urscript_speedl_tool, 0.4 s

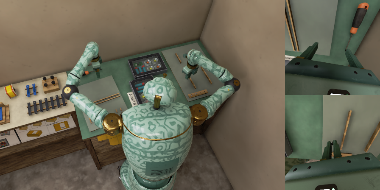R 374 1247 942, 0 100 -1, 77 0 64, 8. L -252 1230 960, 0 100 0, -35 0 94, 90. Base. Camera 2138, 4 85 53, 100 -5 0

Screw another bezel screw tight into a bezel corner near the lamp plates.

speedl(in_tool([0.262, -0.042, 0.003, 0.01, -0.01, -1.07]), a=5) # right
rq_move(255) # right
speedl(in_tool([0.000, 0.000, 0.000, 0.00, 0.00, 0.00]), a=5) # left
rq_move(46) # left
set_base([0.000, 0.000, 0.000])
